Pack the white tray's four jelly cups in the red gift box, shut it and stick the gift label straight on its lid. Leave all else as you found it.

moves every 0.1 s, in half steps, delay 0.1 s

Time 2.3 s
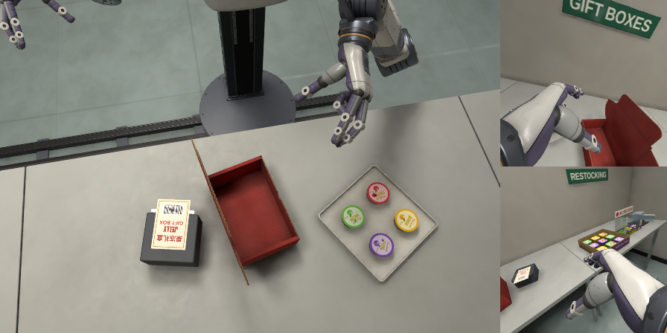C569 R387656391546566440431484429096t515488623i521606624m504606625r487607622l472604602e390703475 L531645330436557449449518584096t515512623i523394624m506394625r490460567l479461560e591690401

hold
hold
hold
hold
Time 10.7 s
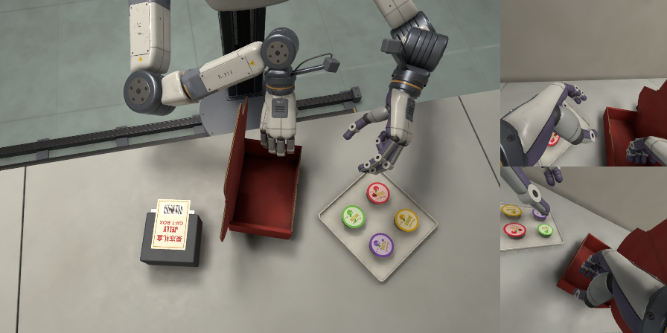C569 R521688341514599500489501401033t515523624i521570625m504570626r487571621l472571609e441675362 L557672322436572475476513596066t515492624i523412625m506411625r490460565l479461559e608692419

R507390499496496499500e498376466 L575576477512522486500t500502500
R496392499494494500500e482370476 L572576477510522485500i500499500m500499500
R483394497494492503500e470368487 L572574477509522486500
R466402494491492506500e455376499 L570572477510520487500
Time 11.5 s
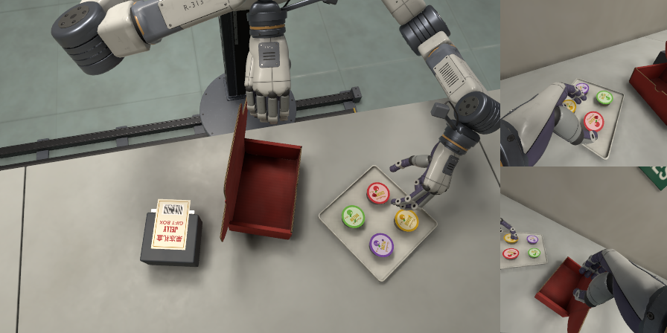C569 R508648339509599489500489401032t515523624i521571625m504570625r487571621l473573609e423623361 L585702315446584503507501600067t515494624i524412625m506412625r490460566l478461560e610686415

R404466484496484493500e381492543
R394486483500480486500
R386500480502476482500 L499500499
R384508478503476480500
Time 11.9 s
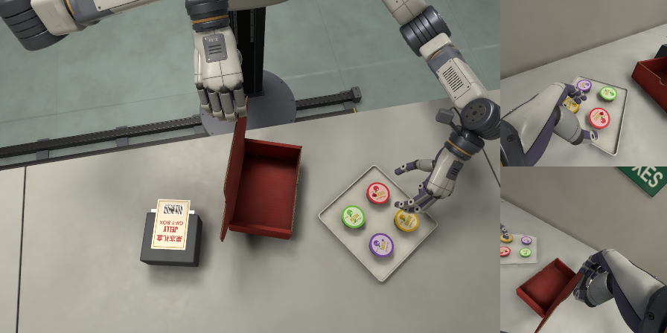C569 R487643335519598490513488402032t515523624i521571625m504570625r487571621l473573609e396628372 L586703315447585504508500600067t515494624i524412625m506412625r490460566l478461560e610686415

R387508479503476480500
R390508481503476480500
R396508481503476480500
R411506483503480483500
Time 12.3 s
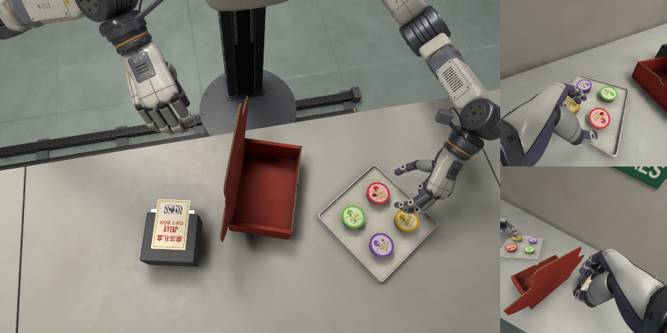C569 R464645331534594497529487405032t515523624i521571625m504570625r487571621l473573609e374639391 L586703315447585504508500600067t515494624i524412625m506412625r490460566l478461560e610686415

R430506485502486487500
R462504492502492493500
hold
R500500500
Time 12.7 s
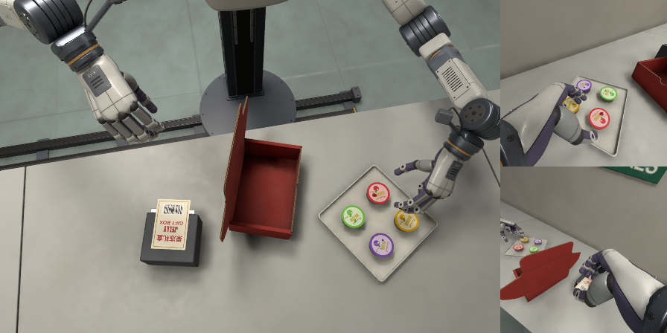C569 R455645329540592501534486407032t515523624i521571625m504570625r487571621l473573609e369642399 L586703315447585504508500600067t515494624i524412625m506412625r490460566l478461560e610686415

hold
L497502500
L490512501
L483524503
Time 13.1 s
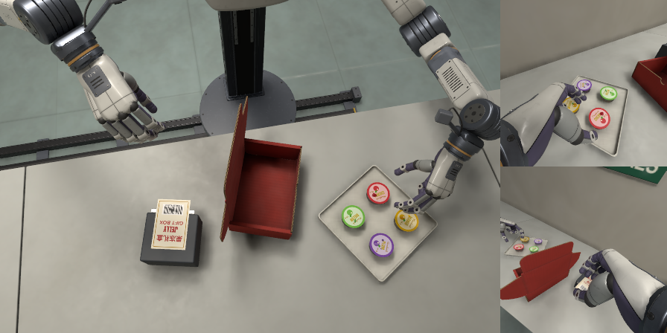C569 R454646329540592501534486407032t515523624i521571625m504570625r487571621l473573609e369642399 L585704315447585504508500600067t515494624i524412625m506412625r490460566l478461560e610687415

L477534502
L473540504
L475538502
L477534502
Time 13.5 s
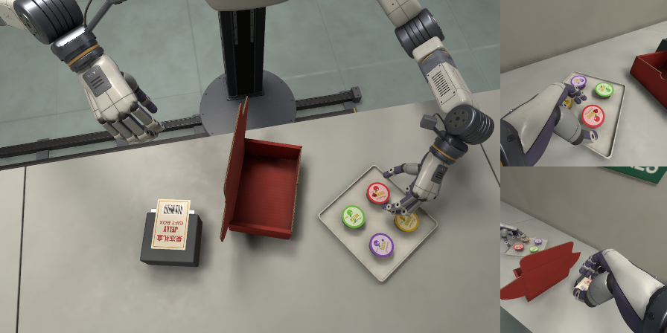C569 R455646329540592501534486407032t515523624i521571625m504570625r487571621l473573609e369642399 L580711315447585504508500600067t515494624i524412625m506412625r490460566l478461560e608691417

L482526501
L487518501
L494508500
hold
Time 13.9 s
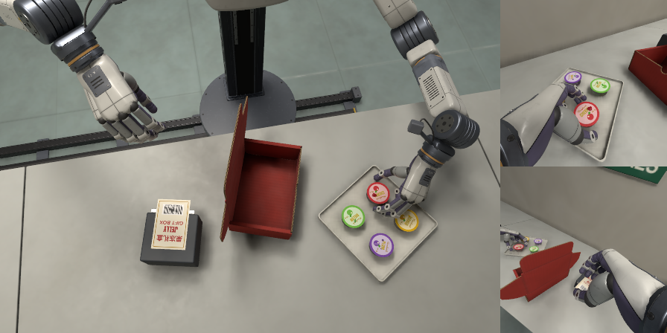C569 R455646329540592501534486407032t515523624i521571625m504570625r487571621l473573609e369642399 L577715315447585504508500600067t515494624i524412625m506412625r490460566l478461560e607693417

hold
Lt500488500i500512500m500512500
hold
Lt500489500i500512500m500512500
Lt500496500i500505500
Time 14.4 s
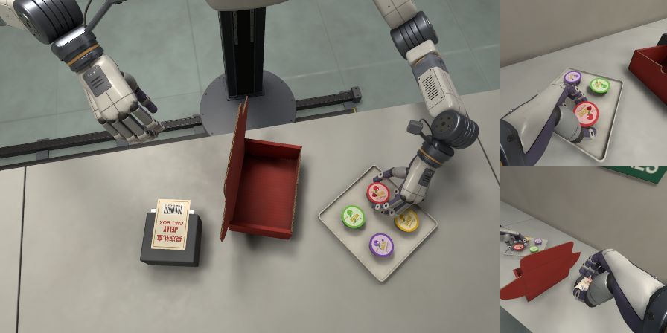C569 R455646329540592501534486407032t515523624i521571625m504570625r487571621l473573609e369642399 L577716315447585504508500600048t515485625i524422625m506422625r490460566l478461560e607693417

Lt500500499i500501500m500501500
Lt500494499i500502499m500501499r500499498l501500498
Lt501491499i499503499m500502499r500500497l501500497
Lr500500497
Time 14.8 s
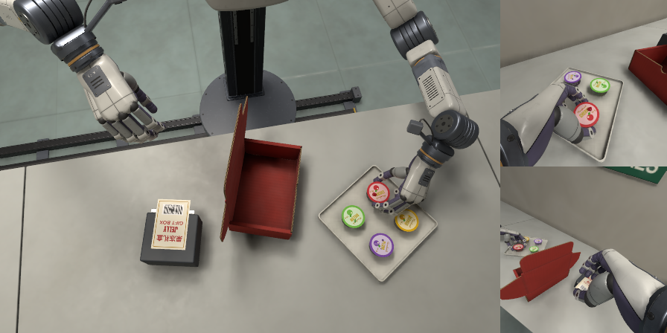C569 R455646329540592501534486407032t515523624i521571625m504570625r487571621l473573609e369642399 L577715315447585504508500600047t515485624i524423625m506423625r490460565l479461559e607693417

Lt501491499i500505500m500505499r500500497l501500497
Lr500500497
Lr500500497l501500498
Li499505499r500500497l500500498
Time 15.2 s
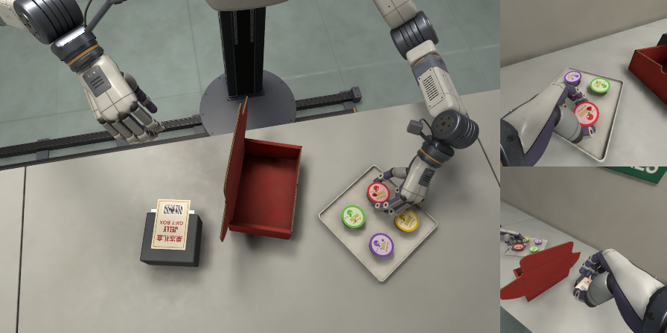C569 R455646329540592501534486407032t515523624i521571625m504570625r487571621l473573609e369642399 L577715315447585504508500600045t515484624i524424626m506424625r490460561l479461555e607693417

hold
L499490501r500499497l500499498
L496474501
L484456504500504500500
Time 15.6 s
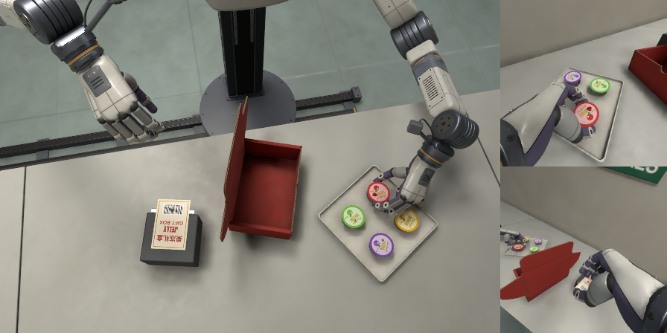C569 R455646329540592501534486407032t515523624i521571625m504570625r487571621l473573609e369642399 L577714316447585504508500600045t515484624i524424625m506424625r490460558l479460553e607692417

L469444505500506500500r499499499l500499499
L448438509500510500500
L431438512500514500500
L418446516500516500500r500499499l500499499
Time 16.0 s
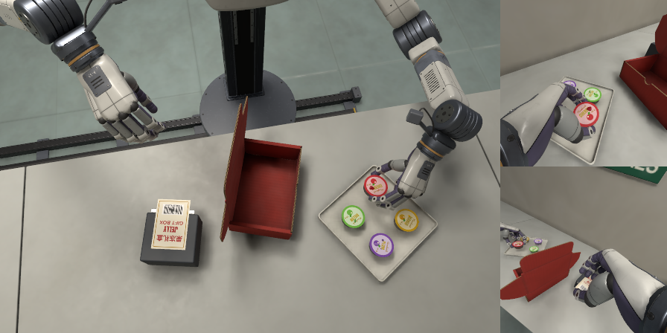C569 R455646329540592501534486407032t515523624i521571625m504570625r487571621l473573609e369642399 L569702317448585507514500599045t515484624i524424625m506424625r490459557l479459552e606689414

L409458518500516500500
L402470520501516501500
L396482520501518501500
L394490520500518500500
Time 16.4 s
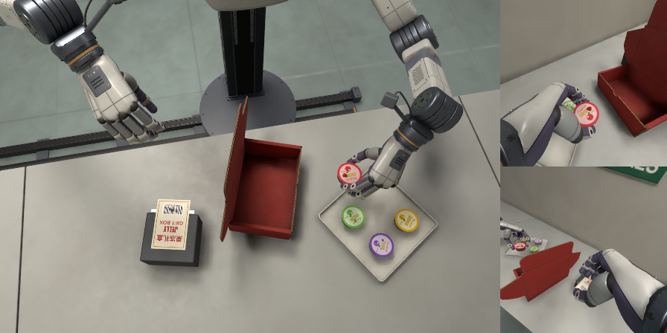C569 R455646329540592501534486407032t515523624i521571625m504570625r487571621l473573609e369642399 L550694321449585513525500597045t515484624i524424625m506424625r490458556l478458551e601690409

L394494520500516500500
L395494521500514500500
L392494521500516500500
L395498521500516500500
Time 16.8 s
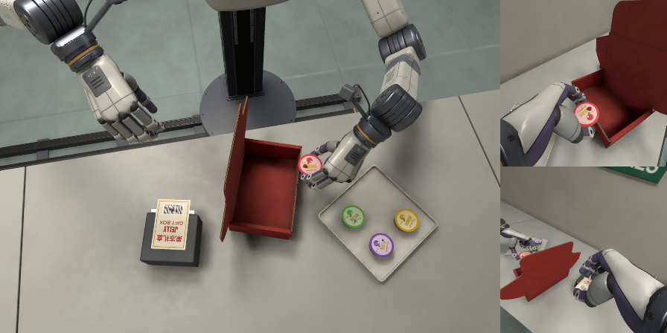C569 R455646329540592501534486407032t515523624i521571625m504570625r487571621l473573609e369642399 L527693326451585519536500593045t515484624i524424625m506424625r490458556l478458551e592691403

L399502520500514503500
L409504518500510503500
L425506514500508500500
L450506509500506500500
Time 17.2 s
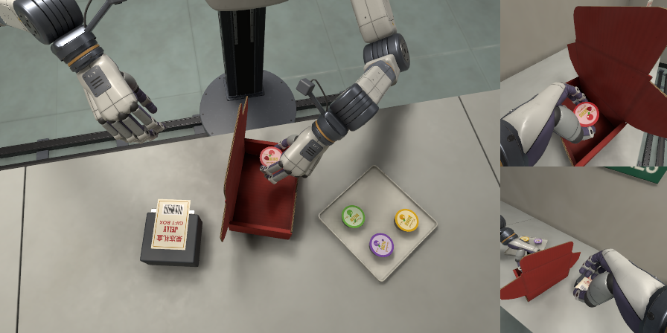C569 R455646329540592501534486407032t515523624i521571625m504570625r487571621l473573609e369642399 L507693330452584524545500589045t515484624i524424625m506424625r490458556l478458551e583692398

L479504504
L496502501
hold
hold
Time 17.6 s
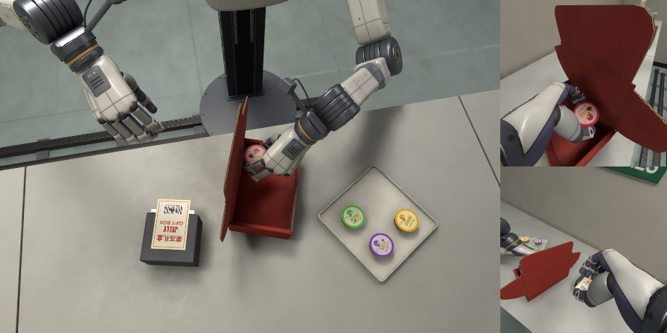C569 R455646329540592501534486407032t515523624i521571625m504570625r487571621l473573609e369642399 L502694331453585525547500588045t515484624i524424625m506424625r490458556l478458551e581693398

L500520500
L500544500
L500562500
L501568501
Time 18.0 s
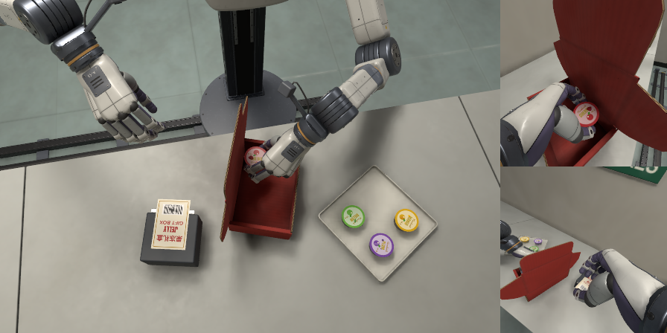C569 R455646329540592501534486407032t515523624i521571625m504570625r487571621l473573609e369642399 L502700331453584525547500588045t515484624i524424625m506424625r490458556l478458551e581696401

L503564500
L501554499
L500542500
L499530501t500494499i500503499m500503499r500499499
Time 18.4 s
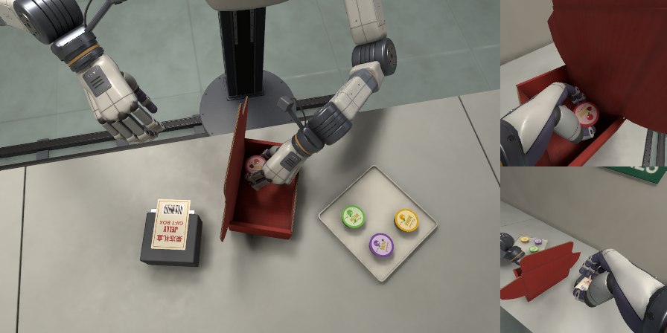C569 R455646329540592501534486407032t515523624i521571625m504570625r487571621l473573609e369642399 L502713331453584525547500588045t515484624i524424625m506424625r490458556l478458551e580701405

L500516500t500498500i500501500m500501500r500499500
Lt500501500i500499500m500499500r500501500
Lt500503500i500497500m500497500r500501500
Lt500505500i500495500m500495500
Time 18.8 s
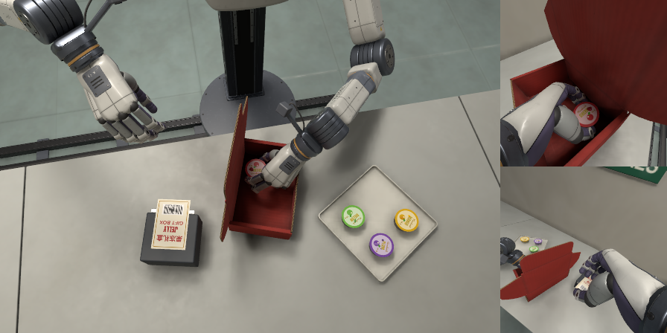C569 R455646329540592501534486407032t515523624i521571625m504570625r487571621l473573609e369642399 L502716331453584525547500588048t515486624i524423625m506423625r490458556l478458551e580701405

Lt500508500i500491500m500490500r500501504l500502504
Lt500505500i500493500m500492500l500501503
Lm500496500r500501507l501502505
Ll500500503
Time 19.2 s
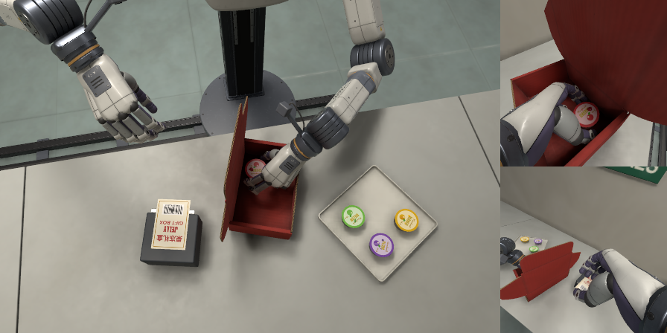C569 R455646329540592501534486407032t515523624i521571625m504570625r487571621l473573609e369642399 L502716331453585525547500588064t515493624i524414625m506414625r490459560l478460554e580701405

Lr500500504l500500503
Lr500500502l500500502
Lr500500502
Ll501500501
Ll501500501
hold
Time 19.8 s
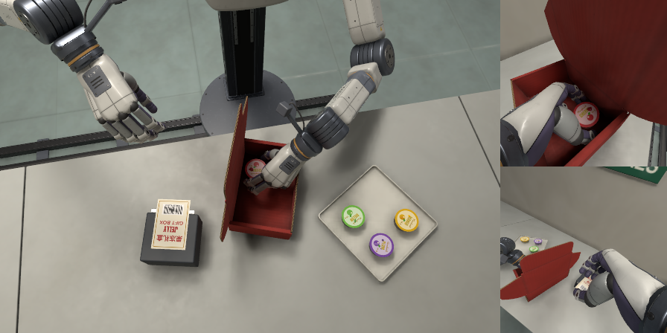C569 R455646329540592501534486407032t515523624i521571625m504570625r487571621l473573609e369642399 L502716331453585525547500588064t515493624i524414625m506414625r490460566l479460559e580701405

L500496500l500501501
L500482500
L500462500
L503440500
L506428497t500502500i500498500m500498500
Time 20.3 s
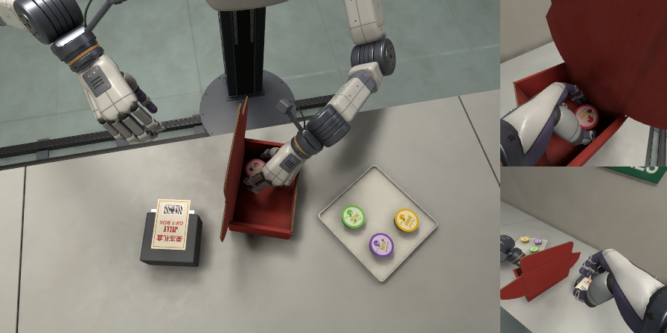C569 R455646329540592501534486407032t515523624i521571625m504570625r487571621l473573609e369642399 L502710331453585525547500588064t515493624i524414625m506414625r490460566l479461560e581699403

L517424492499498499500
L533430485500496497500
L556446474500492497500
L573464466500490500500
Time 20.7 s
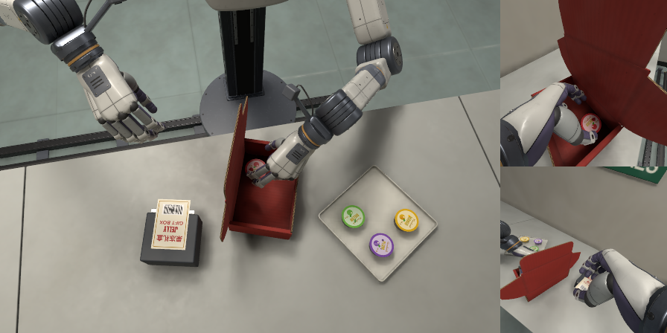C569 R455646329540592501534486407032t515523624i521571625m504570625r487571621l473573609e369642399 L507695328453585523545500589068t515494624i524412625m506412625r490460566l479461560e584692399

L584484460499488499500
L590496457500486497500
L591502456500486497500
L591504456499486496500
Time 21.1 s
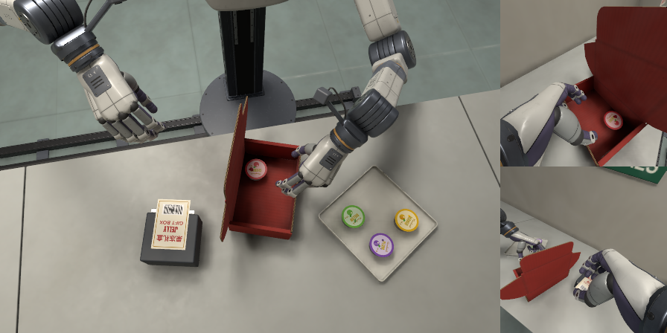C569 R455646329540592501534486407032t515523624i521571625m504570625r487571621l473573609e369642399 L525692320452586519536500593068t515495624i524412625m506412625r490460566l479461560e590688399

L594506456499486496500
L594508456497486497500
L591512456497486497500
L590518457500486497500
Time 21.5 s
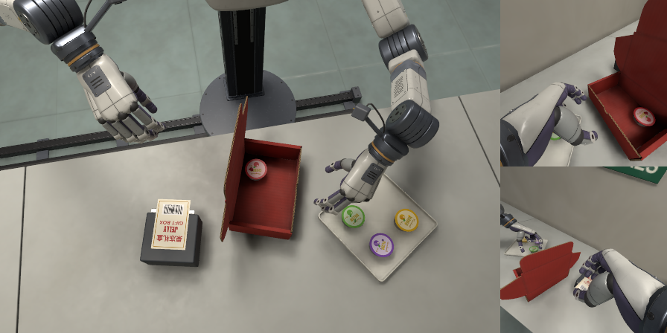C569 R455646329540592501534486407032t515523624i521571625m504570625r487571621l473573609e369642399 L545693310453587513527500596068t515495624i524412625m506412625r490460566l479461560e595684400

L584526460500488497500
L577532464499490499500
L563534470499492499500
L550530474499494499500
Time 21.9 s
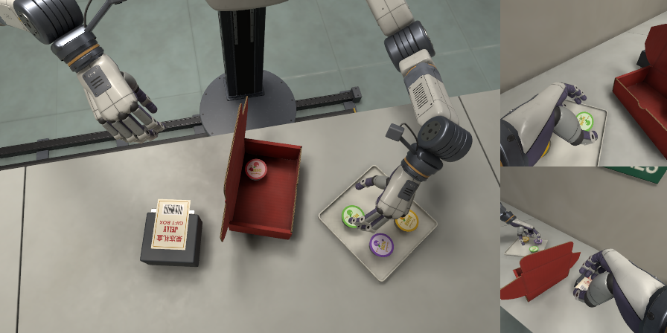C569 R455646329540592501534486407032t515523624i521571625m504570625r487571621l473573609e369642399 L562699302453588509519500598068t515495624i524412625m506412625r490460566l479461560e596681399

L527518485
hold
hold
hold
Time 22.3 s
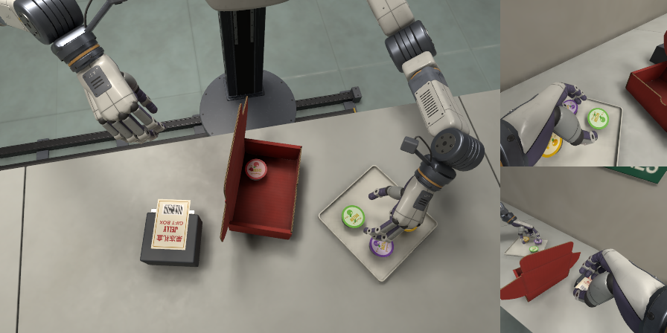C569 R455646329540592501534486407032t515523624i521571625m504570625r487571621l473573609e369642399 L567702299453588508517500599068t515495624i524412625m506412625r490460566l479461560e596681398

L494514503
L486528503
L479538504
L479540504e497518508
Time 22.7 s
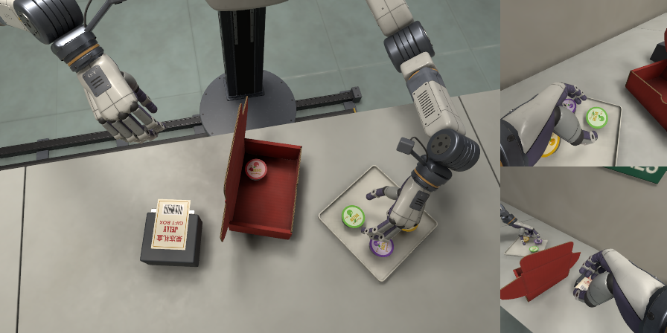C569 R455646329540592501534486407032t515523624i521571625m504570625r487571621l473573609e369642399 L566706300453588508517500599068t515495624i524412625m506412625r490460566l479461560e595683399

L479540504
L483534503
L486528503
L490518501
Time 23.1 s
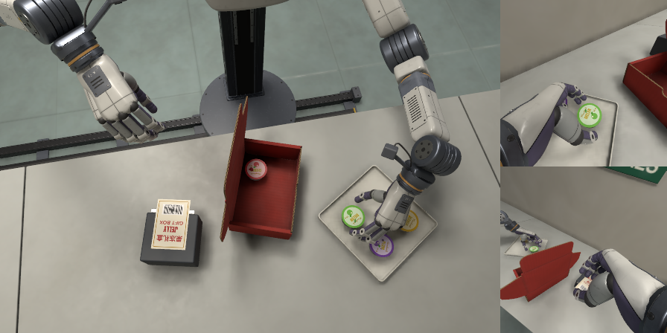C569 R455646329540592501534486407032t515523624i521571625m504570625r487571621l473573609e369642399 L561714300453588508517500599068t515495624i524412625m506412625r490460566l479461560e594687401

hold
hold
L500500500t500493500i500507500m500506500
Lt500487500i500513500m500512500
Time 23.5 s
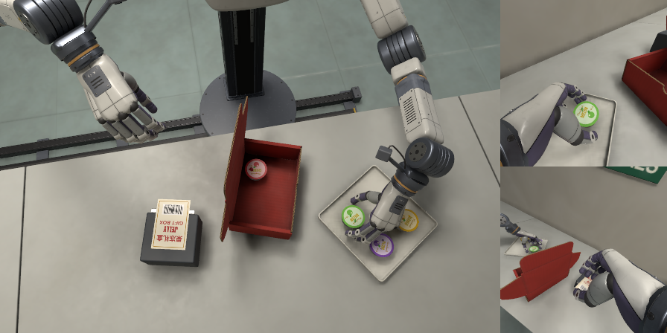C569 R455646329540592501534486407032t515523624i521571625m504570625r487571621l473573609e369642399 L560715301453588508517500599068t515495624i524412625m506412625r490460566l479461560e594687401

Lt500488500i500513500m500512500
Lt500489500i500510500m500511500
Lt500499500i499500500m500499500
Lt501494499i499501500m500499499r500500497l500499498
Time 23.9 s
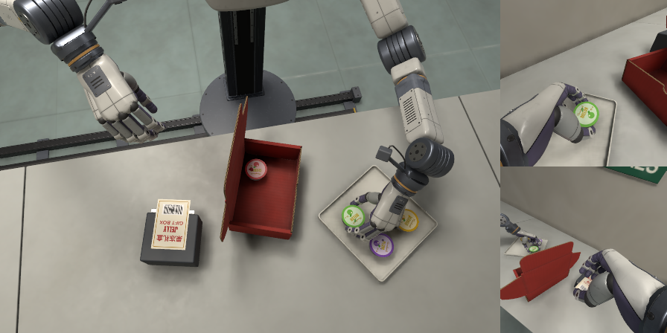C569 R455646329540592501534486407032t515523624i521571625m504570625r487571621l473573609e369642399 L560715300453588508517500599046t515485625i524423626m506425626r490460566l479461560e594687401

Lt501493499l501500497
Lt501491499i500506499m500505499r500500497l501499497
Li500507499r500500497l501499497
Lr500500497
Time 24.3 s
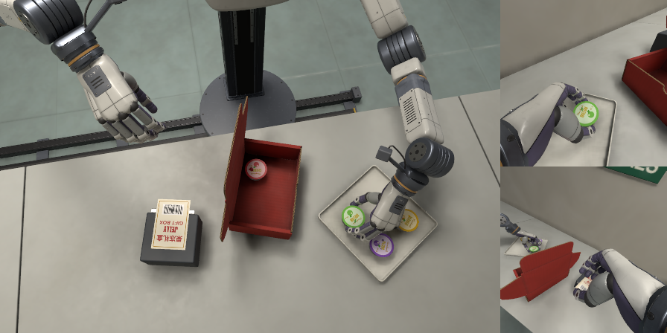C569 R455646329540592501534486407032t515523624i521571625m504570625r487571621l473573609e369642399 L560716300453588508517500599045t515483624i524422625m506424625r490460563l479460556e594687401

Lr500500497l500500498
L500498500r500500497l500500498
L497484500l500500498
L491466503500502500500r500499498l500499498
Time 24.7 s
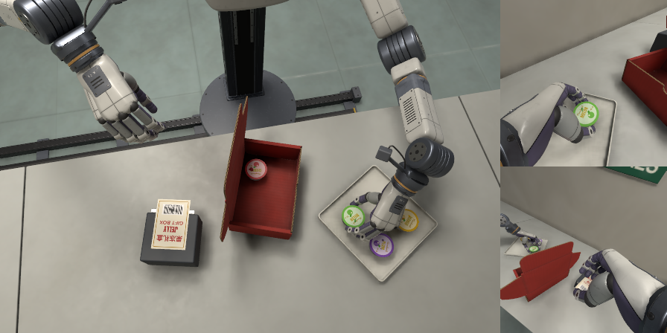C569 R455646329540592501534486407032t515523624i521571625m504570625r487571621l473573609e369642399 L560715301453588508517500599045t515484624i524423625m506424625r490460559l479460553e594687401

L479450507499504499500
L463442508499508499500
L446438511500514500500r499499499l500499499
L430440515503516500500
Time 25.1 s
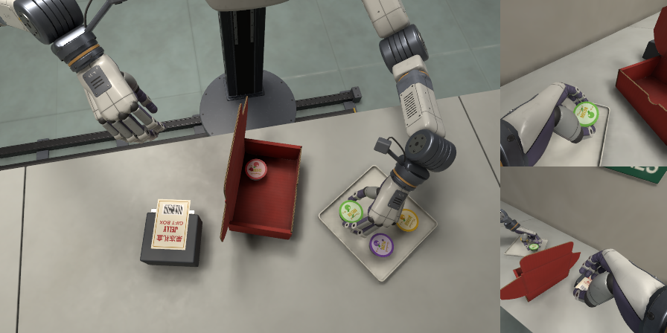C569 R455645329540592501534486407032t515523624i521571625m504570625r487571621l473573609e369642399 L555705302454588509521501598045t515484624i524423625m506424625r490459558l479459552e593684399

L418450516501520499500
L412462518500522500500r500499499
L405474520500522500500
L401482521500524500500
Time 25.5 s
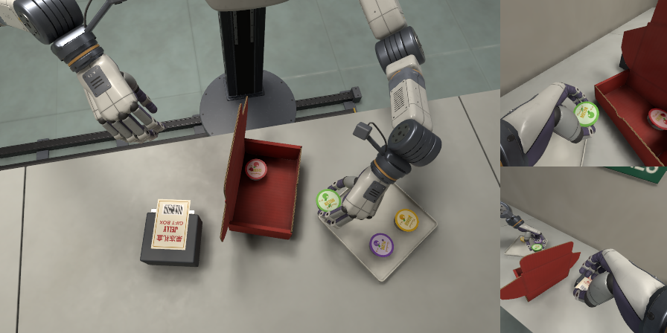C569 R455646329540592501534486407032t515523624i521571625m504570625r487571621l473573609e369642399 L540696305456588516533500594045t515484624i524423625m506424625r490458557l478458551e589682395

L401490521501524501500
L399494523501524501500
L404498521499520501500
L409502518499518501500
